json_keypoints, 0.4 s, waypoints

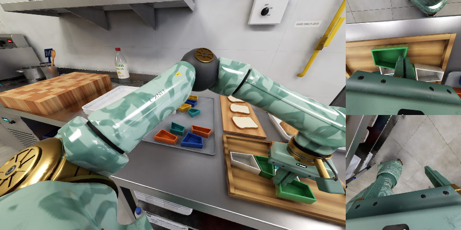R 348 -329 1087, 0 0 -100, -1 -100 0, 110. L 530 12 935, 1 -1 -100, -31 95 -2, 3. Base. Head 50 34. Camera 161 68 1303, 53 64 -56, 77 -64 0
{"right": {"points": [348.0, -329.0, 1207.4, 348.5, -264.1, 1087.4, 347.7, -394.1, 1087.5]}, "left": {"points": [529.0, 13.4, 1055.4, 526.2, 22.7, 935.3, 533.4, 0.6, 935.6]}, "base": [0.0, 0.0, 0.000], "head": [0.878, 0.592]}

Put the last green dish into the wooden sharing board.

{"right": {"points": [348.7, -329.2, 1207.2, 348.7, -264.1, 1087.2, 348.7, -394.1, 1087.2]}, "left": {"points": [531.9, 13.9, 1046.7, 528.2, 22.7, 926.7, 534.7, 3.6, 926.8]}}
